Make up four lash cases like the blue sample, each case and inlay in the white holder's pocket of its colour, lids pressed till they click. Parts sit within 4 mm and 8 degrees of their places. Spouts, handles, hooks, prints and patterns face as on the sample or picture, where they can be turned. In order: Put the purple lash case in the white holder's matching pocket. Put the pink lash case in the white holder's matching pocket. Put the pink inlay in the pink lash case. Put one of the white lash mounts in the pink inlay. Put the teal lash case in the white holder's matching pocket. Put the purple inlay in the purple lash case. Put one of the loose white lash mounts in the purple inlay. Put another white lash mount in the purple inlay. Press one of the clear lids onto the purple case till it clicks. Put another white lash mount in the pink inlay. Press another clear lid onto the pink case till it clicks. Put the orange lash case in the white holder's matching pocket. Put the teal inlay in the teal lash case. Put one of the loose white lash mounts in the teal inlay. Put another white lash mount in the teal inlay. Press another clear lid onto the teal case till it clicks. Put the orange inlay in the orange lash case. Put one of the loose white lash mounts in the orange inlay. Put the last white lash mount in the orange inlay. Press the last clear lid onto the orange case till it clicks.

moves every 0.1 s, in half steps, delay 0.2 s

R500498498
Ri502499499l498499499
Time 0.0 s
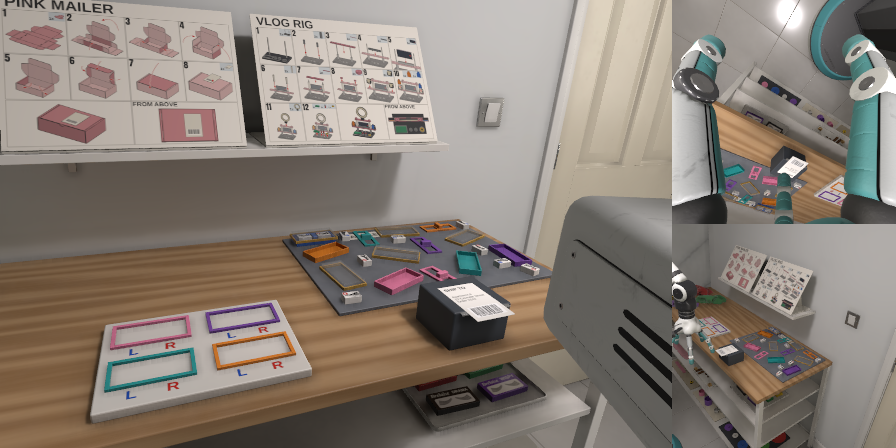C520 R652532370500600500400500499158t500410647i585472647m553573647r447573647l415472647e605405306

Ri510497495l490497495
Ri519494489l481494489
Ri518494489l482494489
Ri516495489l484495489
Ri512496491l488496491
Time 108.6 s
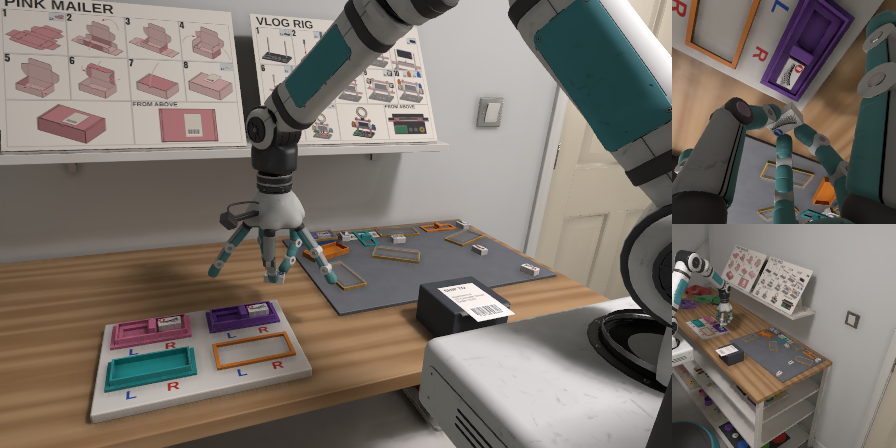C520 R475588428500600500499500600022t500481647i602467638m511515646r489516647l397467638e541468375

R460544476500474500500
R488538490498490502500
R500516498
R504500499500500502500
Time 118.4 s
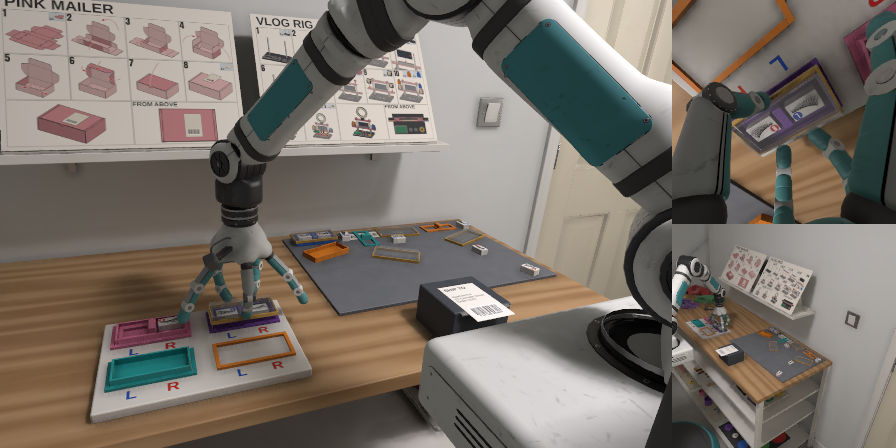C520 R464601422500600500463500593055t500465646i601467638m521529647r479529646l399467638e532476376

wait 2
R504498499
R504502499
R504508499
R504512499
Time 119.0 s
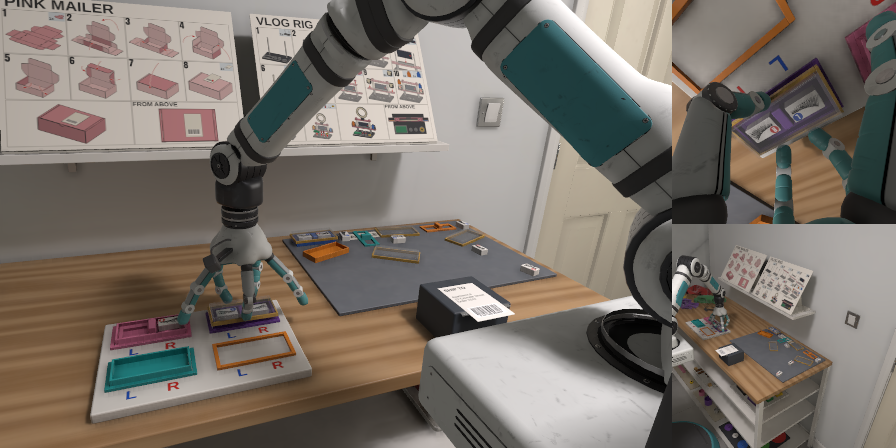C520 R464601422500600500463500593055t500465646i601467638m521529647r479529646l399467638e532476376

R504516499
R504520499
R504524499
Rr501499500
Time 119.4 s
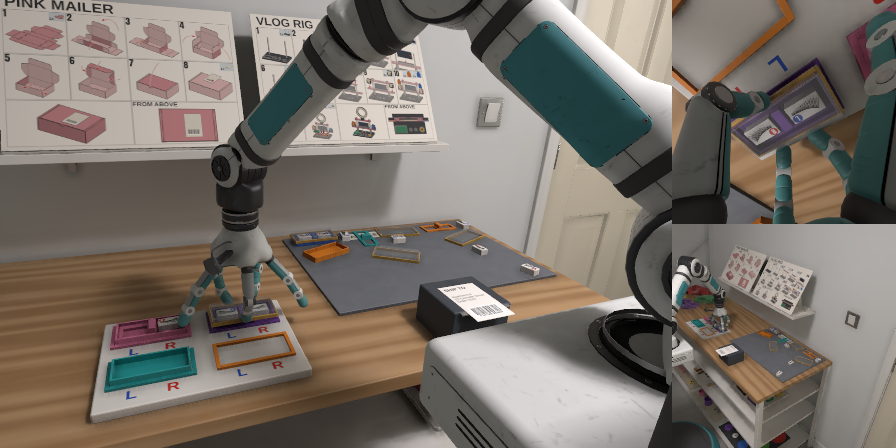C520 R464602423499600500463500593055t500465646i601467638m521529646r479528646l399467638e531477377

R505522497
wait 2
R506506499t500503500m499499500
R506492499t500501500m500499500r500499500
R504492499t500499500m500500499r499500500
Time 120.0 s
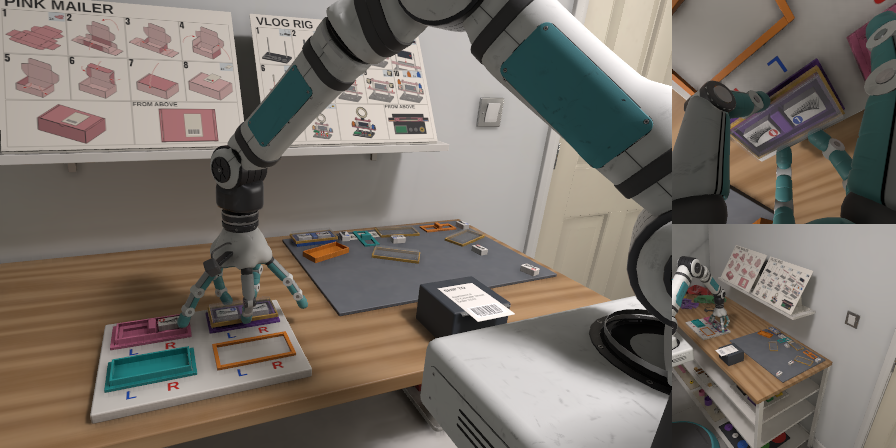C520 R464603423499600500463500593055t500464646i601467638m520529646r479529646l399467638e531478377

Rm500501500
Rt500499500m501501500r499501500
Rt500499500m501501500
Rt500498500m501501500r499502500
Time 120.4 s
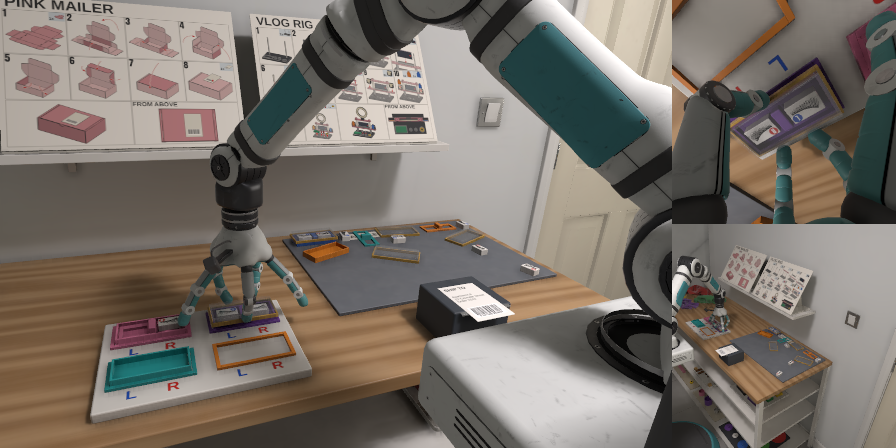C520 R464602423500600500463500593057t500463646i601467638m520529646r479529646l399467638e531477377

Rm501501500
R504488499t500503501i512496491m499498501r501498501l488496491
R504472499t500507501m497495501r504495501
R514460509502510502500t500510500m495492500r506492500
R533460528505530503500t500511500m494491500r507491500
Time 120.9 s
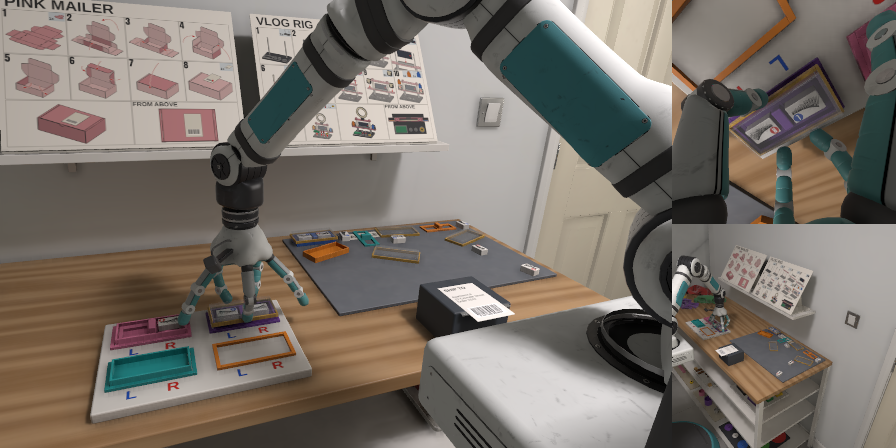C520 R465601423500600500463500593059t500462646i603467636m521531646r478531646l396466636e532476376

R555468547507550505500t500511500m493490500r507490500
R570482561510564508500t500511500m493490500r507490500
R578494567512572510500t500512500m493490500r507490500
R578498569513574512500t500506499r504495499
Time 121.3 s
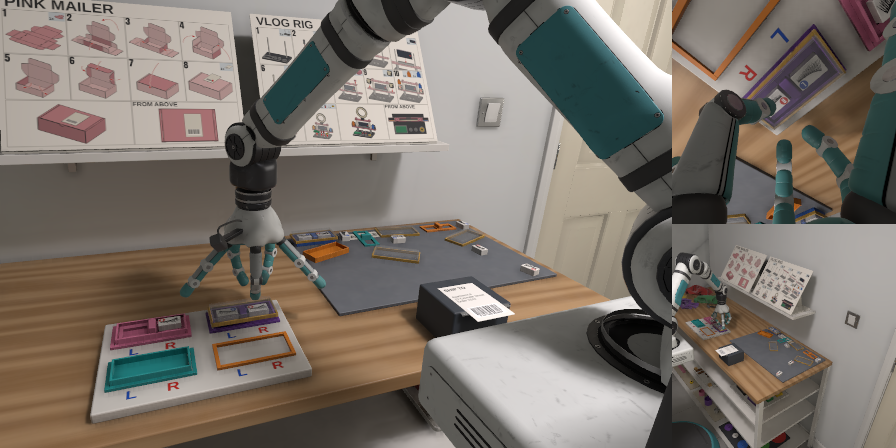C520 R471594428498600503483496598036t500475647i613464629m515521647r485521647l387463629e538471376

R578498569511574514500t500506499r504495499
R578498567510574516500t500503499m499498499r501498499
R578498567508574517500t500504498i496501503m499498498r502497498l502501502
R578498569508574519500t500501500i500499500m498498500r501498500l500501500
